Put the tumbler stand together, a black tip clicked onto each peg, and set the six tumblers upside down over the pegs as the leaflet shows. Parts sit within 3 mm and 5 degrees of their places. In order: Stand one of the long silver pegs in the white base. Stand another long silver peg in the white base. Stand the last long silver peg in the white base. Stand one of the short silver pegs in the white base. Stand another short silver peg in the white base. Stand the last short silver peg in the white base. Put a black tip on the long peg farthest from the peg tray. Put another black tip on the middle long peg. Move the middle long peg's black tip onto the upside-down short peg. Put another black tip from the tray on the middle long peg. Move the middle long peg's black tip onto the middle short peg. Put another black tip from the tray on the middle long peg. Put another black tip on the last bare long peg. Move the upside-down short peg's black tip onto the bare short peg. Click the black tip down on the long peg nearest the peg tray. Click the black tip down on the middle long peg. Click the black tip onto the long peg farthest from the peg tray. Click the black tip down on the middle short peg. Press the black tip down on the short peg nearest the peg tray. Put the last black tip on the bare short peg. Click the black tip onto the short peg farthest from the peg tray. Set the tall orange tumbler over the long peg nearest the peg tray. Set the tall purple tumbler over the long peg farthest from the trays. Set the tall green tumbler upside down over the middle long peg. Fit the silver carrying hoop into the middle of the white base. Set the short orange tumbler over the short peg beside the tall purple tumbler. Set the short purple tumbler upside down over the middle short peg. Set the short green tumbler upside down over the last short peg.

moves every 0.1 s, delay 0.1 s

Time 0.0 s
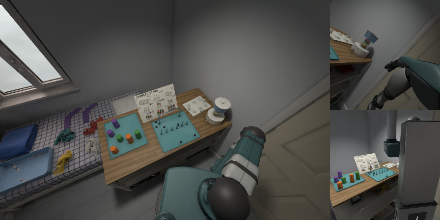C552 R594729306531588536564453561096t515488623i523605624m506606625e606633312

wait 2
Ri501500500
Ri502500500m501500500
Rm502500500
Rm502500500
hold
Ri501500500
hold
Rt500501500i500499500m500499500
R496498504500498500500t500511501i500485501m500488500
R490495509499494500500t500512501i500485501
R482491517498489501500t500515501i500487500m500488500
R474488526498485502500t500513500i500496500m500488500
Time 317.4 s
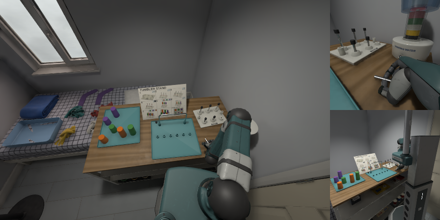C552 R588740350476576561592499538000t517537604i519557606m506545562e587618328

R499507499506504503500
R499507499504503503500
R498507499503502502500
R498507499
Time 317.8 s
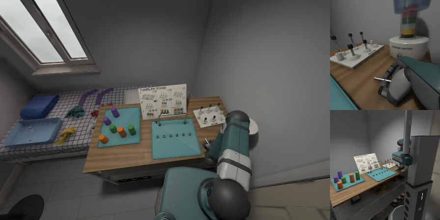C552 R588739350477570567594499534000t517536605i519556607m507546560e587621328

hold
hold
hold
R498498499
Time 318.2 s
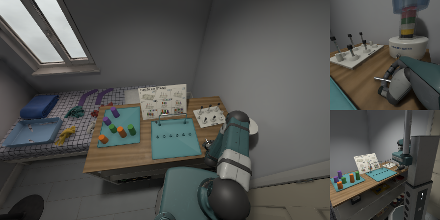C552 R589739350477570568594499533000t518536606i519556607m507546560e588622328

R498489499
R499482501
R498482500t501503499i501497499
R498487501t500502500i500499500m500500502
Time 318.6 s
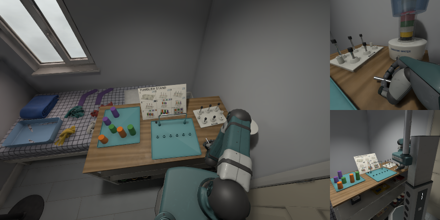C552 R588735349477569568595500533000t517536606i519556607m506545562e587618328

R499492501m500499503
Rm500499504
Rt501502499i500498499
hold
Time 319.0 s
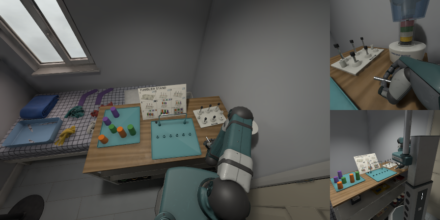C552 R588731350477569569595499533000t517536606i519556608m506544565e587614328

hold
hold
R500499500497498498500
R500498501494496496500
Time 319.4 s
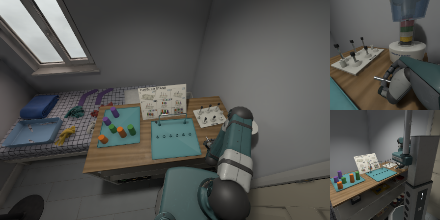C552 R588731350477569569595499533000t518536606i519556608m506544567e587614328

R500498501491493494500
R500497502489491493500
R500497502488490492500
R499498501488489491500i500497499m500500501
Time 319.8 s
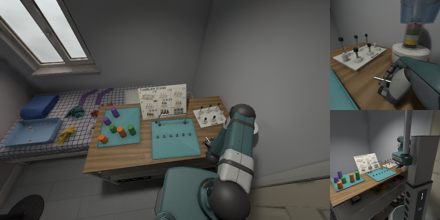C552 R588731350477578558591496541000t518536606i519556608m506544567e587608328

R499499501488488491500
R500499502489488491500
R500499501489488491500
R499499501490487491500
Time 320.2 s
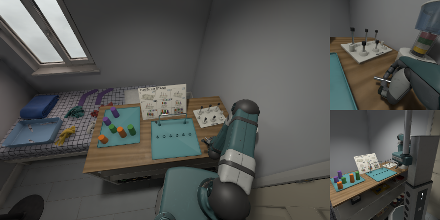C552 R588731349480591537580493559000t518536606i519556608m506544567e586600327

R499499501491487491500
R499500501492487491500
R500499502492487490500
R500499502493486490500
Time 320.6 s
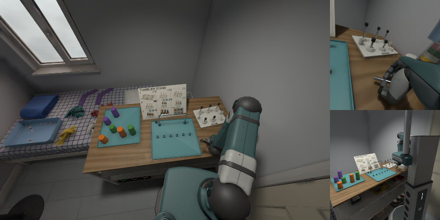C552 R588731349488597522566492575000t518536606i519556608m506544567e584596327

R499499501494486490500
R499500501494486490500
R499500501495486490500
R499499501496486489500
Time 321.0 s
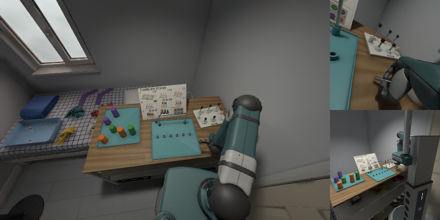C552 R588731349498599512550491586000t518536606i519556608m506544567e583594327

R499499500496486489500
R499500500497486488500
R499500500498486488500
R498500501498486488500
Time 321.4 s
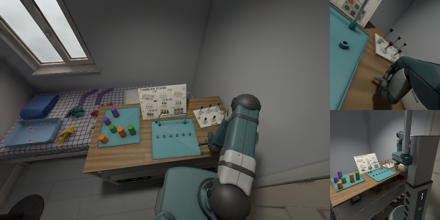C552 R588731349513599507529489595000t518536606i519556608m506544567e582594328

R498500501499487488500
R499500500500487487500
R499500499500487487500
R499500500500488487500
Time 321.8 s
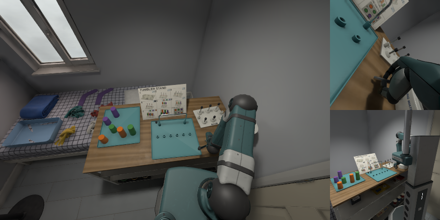C552 R589730350532594511505487599000t518536606i519556608m506544567e580597329

R499500500501488486500
R499500500501488486500
R499501499502489486500
R499500500503489485500
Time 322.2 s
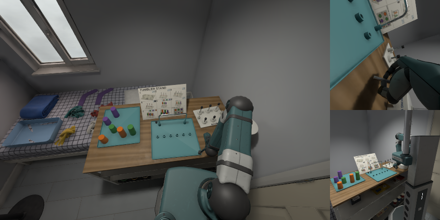C552 R589730350546587517487487598000t518536606i519556608m506544567e579600330

R499500499503490485500
R499500500503490485500
R499501499503491485500
R499501499504492486500
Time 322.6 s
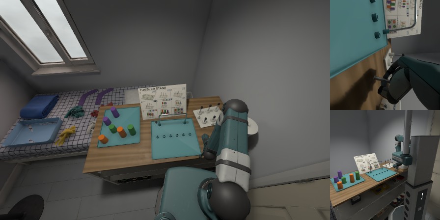C552 R589730350560574529469488594000t518536606i519556608m506544567e578606332

R499500500503495490500
R500500500502497493500
R500500500501498496500
R500501499501499498500
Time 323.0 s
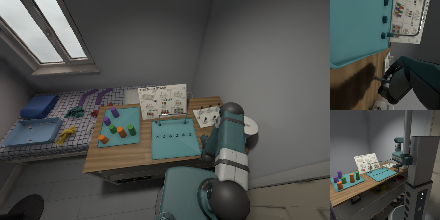C552 R589729350569563537459490591000t518536606i519556608m506544567e577612333

R500500500
hold
hold
hold
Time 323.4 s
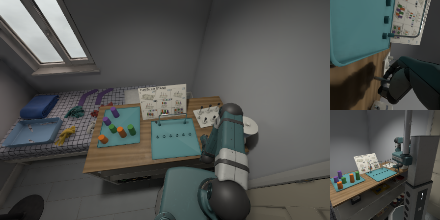C552 R589729350569561538459490590000t518536606i519556608m506544567e577613333

hold
R500503499500499498500
R501507499500499497500
R501507499
R500505499
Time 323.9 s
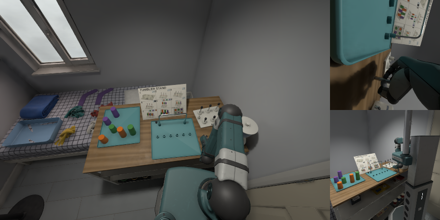C552 R589731350571559539457491590000t518536606i519556608m506544567e577615333

hold
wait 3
Rt500501500
Ri500499500
Rt500499500i500501500
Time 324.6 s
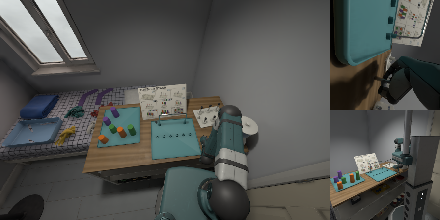C552 R589732350570559539457491590000t518536606i519556608m506544567e577617333

Rt500496501i499503500
Rt500494501i499505499
Rt500491500i499511500m500500502
Rt500494500i499508500m500501503
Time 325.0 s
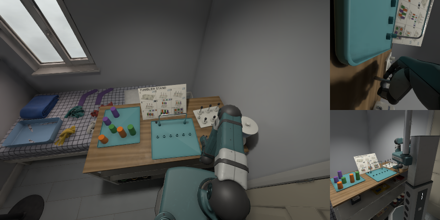C552 R589732350570559539457491590004t518532607i518559608m506544567e577617333

Rm500500505
Rm500500505
hold
hold
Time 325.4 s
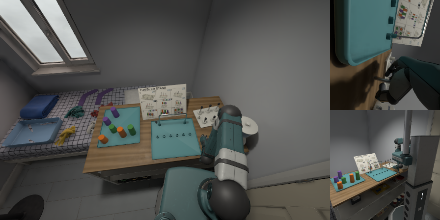C552 R589732350570559539457491590014t518527607i517567608m506544572e577617333

hold
hold
R495496498500499500500
R490491495500498500500
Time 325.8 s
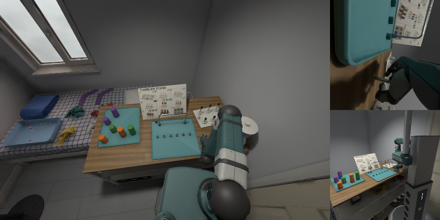C552 R589732350570559539457491590014t518527607i517567608m506544574e577617333

R487489493500497500500
R487487493500497501500
R491481494499500505500
R495473497499503509500
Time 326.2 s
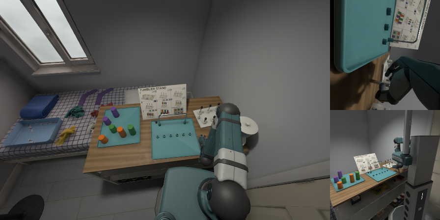C552 R584727347568561541454491589014t518527607i517567608m506544574e574610334

R496470498499505511500
R497471499499505511500
R500481500498506510500
R502491501498507511500
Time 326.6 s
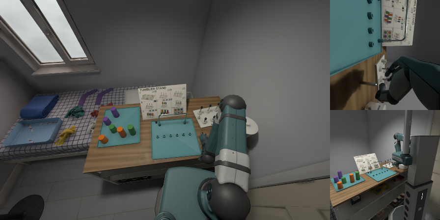C552 R582715346561571535463486592014t518527607i517567608m506544574e573594331

R504496502498508512500
R504496502498510513500
R505496502497511514500
R505496502497511514500
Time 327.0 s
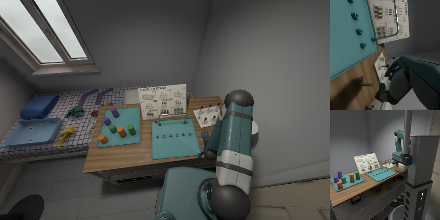C552 R583713347550582526478483596014t518527607i517567608m506544574e574586328

R505495502497511514500
R505496502497512514500
R505496502497512514500
R505496502498512514500
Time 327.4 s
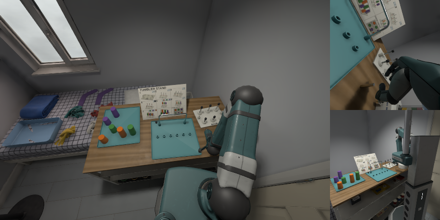C552 R584712347537591516495485599014t518527607i517567608m506544574e575580326

R505496502498513513500
R505496502497513513500
R505496502497513512500
R505497502497513512500
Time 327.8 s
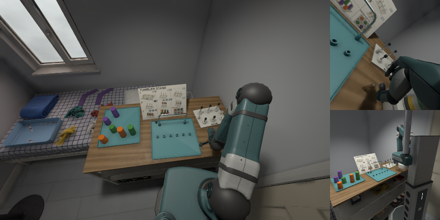C552 R586711348518598506519490598014t518527607i517567608m506544574e577573321

R504497501498512511500
R504497502498512510500
R503498501498509508500
R503498500499506505500
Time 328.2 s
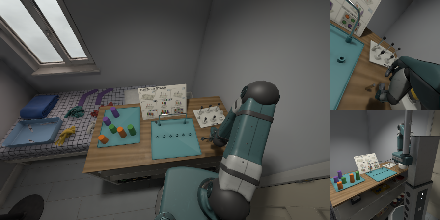C552 R587710348505600502535497593014t518527607i517567608m506544574e577570319

R502499500499503502500
R501500500499501501500
hold
hold
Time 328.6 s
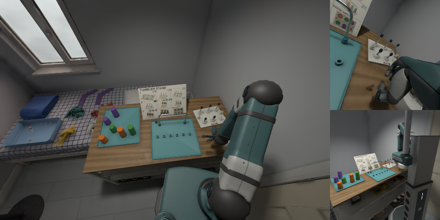C552 R587710348500600500541500591014t518527607i517567608m506544574e578569318

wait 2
Rt500498504i500504506m500500505
Rt500488513i500516515m499505523
Rt500475517i504530517m498528544
Rt499467512i506532509m497551544
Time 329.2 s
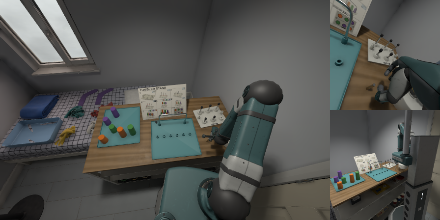C552 R587709348500600500541500591026t518520616i517578620m507545589e578569318

Rt500474504i505519502m500551527
Rt498486499i504507499m503538508
Rt498494498i502503499m503519500
Rt498497499
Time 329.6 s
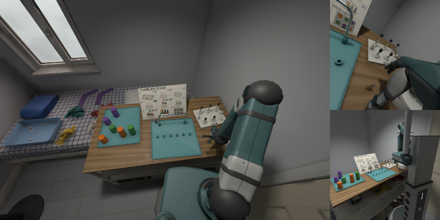C552 R587709348500600500541500591096t516490623i523602625m506603626e578569318

hold
Rm500501500
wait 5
R500507500t500514502i500494500m500491500
R500513500t500518502i500491500m500488500
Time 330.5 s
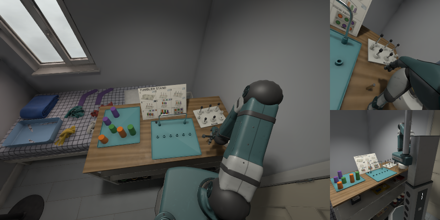C552 R587709348500600500541500591096t515488623i524602626m506607625e578569318

R500514500t500516501i500491500m500488500
R500511500t500511500i500491499m500488500
R500507500t500511499i500490499m500488500
R500504500t500514500i500490500m500488500
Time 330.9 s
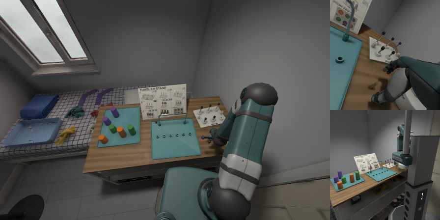C552 R587715348500600499541501591071t515506625i523591626m506593625e579574321

R500502500t500513500i500488500m500488500
Rt500510500i500488500m500488500
Rt500509500i500488500m500488500
Rt500501500i500495500m500495500
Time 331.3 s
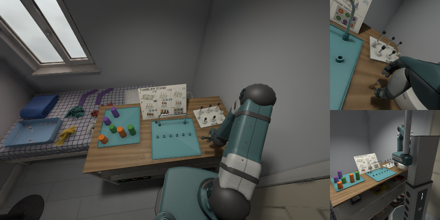C552 R587716348500600500541500591041t515520624i523577625m506577625e579575321

Rt500503500
Rt500502500i500495500m500496500
Rt500504500m500495500
Rt500500499i500498500m500498500
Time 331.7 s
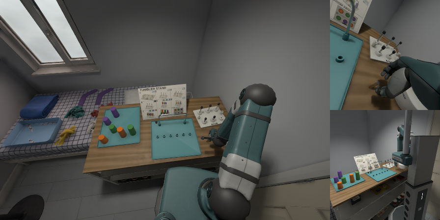C552 R587716348500600500541500591031t515524624i523570625m506571625e579575321

Rt500505499i500498499m500498499
R500504500t500502500m500499500
R501510500500501500500t500506499i500496499m500497499
R501516500t501507498i500496499m500496499
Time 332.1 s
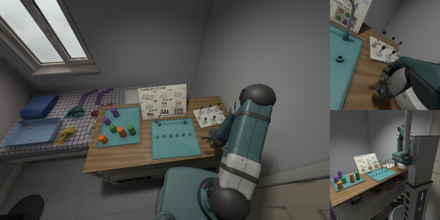C552 R587716348500600500541500591023t515528624i523566625m506567625e579576322

R501521501i500496500
R500520500t500496501i500503501m500501501
R500515500
R500509499t499494502
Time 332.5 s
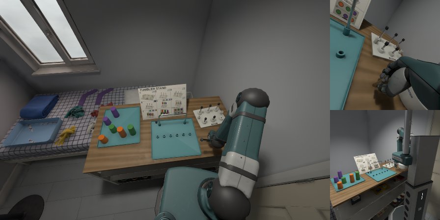C552 R587724348500600500541500591015t516533622i523563625m506564624e581583325

R500505500
R500503500
hold
hold
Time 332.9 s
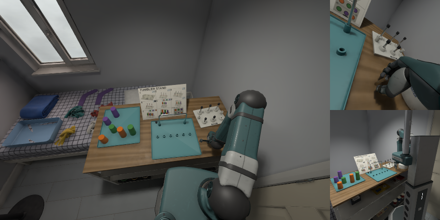C552 R587727348500600500541500591024t515527624i523567625m506566625e581586326

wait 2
Rt500506500i500496500m500495500
hold
Ri500495500m500495500
Rt500505500i500495500m500495500
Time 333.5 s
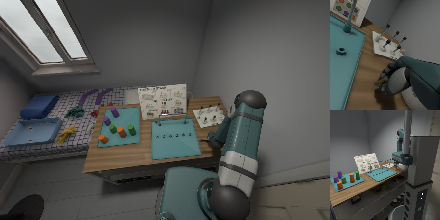C552 R587727348500600500541500591015t515532624i523563625m506562625e581586326

Rt500504500i500495500m500495500
Rt500504500i500495500m500495500
Rt500505500i500495500m500495500
Ri500495500m500495500
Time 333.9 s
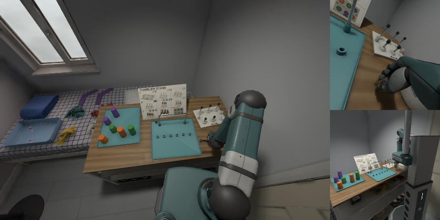C552 R587727348500600500541500591005t515536624i524558626m506556625e581586326

Rt499500500m500495500
Rt500504498i500498499m500499499
Rt501509497i499497498m500498498
Rt501511496
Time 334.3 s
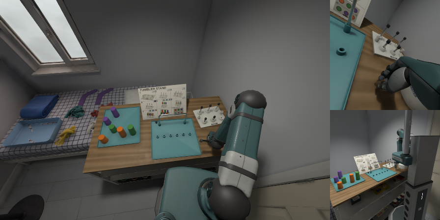C552 R587727348500600500541500591002t515538624i524555625m506554626e581586326

R500499500m500497498
R500492500i499495498m500496498
R501484501i499494498
R504479507i499493498
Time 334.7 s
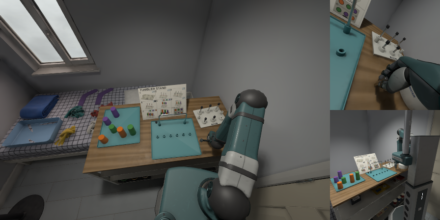C552 R587725348500600500541500591000t516540624i524556625m507554625e581585325

R509477514500501500500m499496498
R517474525t501508498
R524472534500502500500i498494498
R528474540500502500500
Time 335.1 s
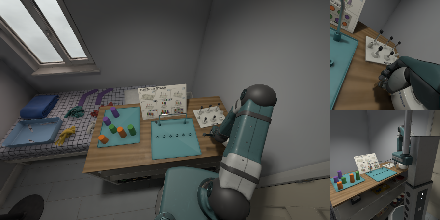C552 R593715356500600500543500591000t515540624i525556625m506552624e580576321

R530479542500502500500
R532485543500502500500t501505498i498494498m501500500
R533490543500502500500t501506498
R534491543501502500500t501507498m500499500
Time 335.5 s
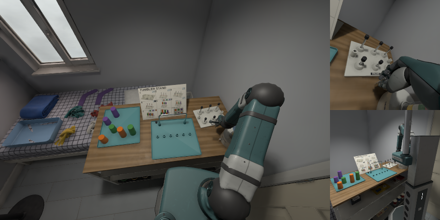C552 R607707376499600499546501589000t515540624i524556626m506552624e582573319

R534492544501502499500t501508497i498493497
R535498542i498492497
R535506540500502500500t502508497
R534515535501503500500
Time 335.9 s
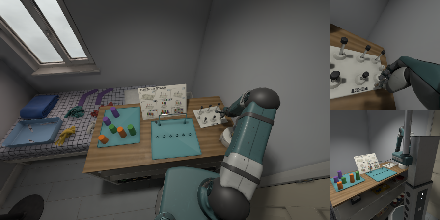C552 R622706395500600499548501588000t515540624i524556626m506552624e586583322

R531522528
R520523516501501499500
R508520507
R502513501
